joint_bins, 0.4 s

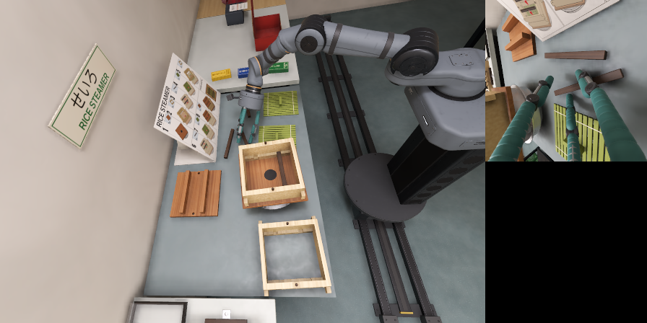R joints 7 12 76 58 37 64 74, 757 -7 28, 31 60 -74, 60 -73 -34, 55. Torso joints 721. Base. Camera 615 580 813, 15 -51 -85, -99 -3 -16

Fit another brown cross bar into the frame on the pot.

129 127 131 125 128 128 128 42 128 128 128 128
